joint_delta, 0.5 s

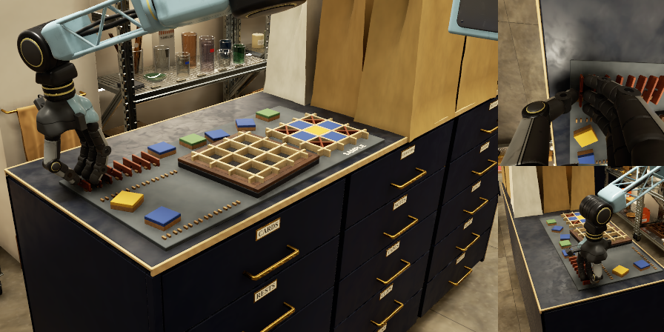R joints -46 103 -72 36 76 71 105, 845 396 44, -1 -12 -99, -6 -99 12, 7, tips 0 -16 176, 30 14 179, 0 14 178, -30 14 178. Torso joints 862. Base. Camera -117 997 574, 58 -70 -42, -76 -65 2

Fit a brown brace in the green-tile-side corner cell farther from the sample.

R510508501478496496512500t500500500i500500500m500500500r500500500 B500500500
